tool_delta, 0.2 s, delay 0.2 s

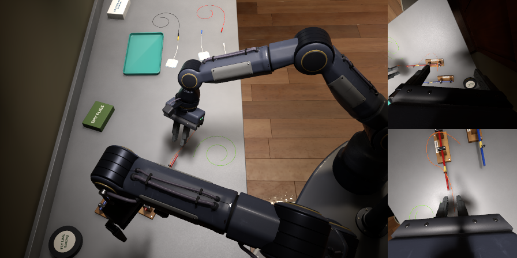R -88 937 571, -22 91 -36, -85 0 52, 20. L -160 778 277, 0 100 0, -57 0 -82, 110. Camera 1011, -4 84 54, 100 5 0

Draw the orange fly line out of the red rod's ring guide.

R482499536501500498500 L500500500500500500500
